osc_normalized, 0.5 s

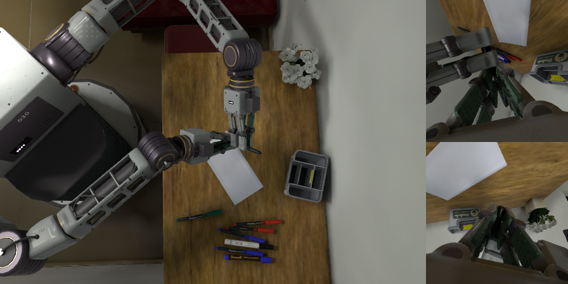R 541 371 134, 38 66 -64, -54 73 42, 12. L 574 393 168, 60 -60 -53, 28 77 -57, 10. Camera 622 215 1150, -10 12 -99, 73 68 1

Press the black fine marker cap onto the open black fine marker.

[-0.019, -0.003, -0.016, -0.007, 0.013, 0.007, 0.89, 0.013, 0.006, 0.011, -0.002, -0.015, 0.009, 0.90]
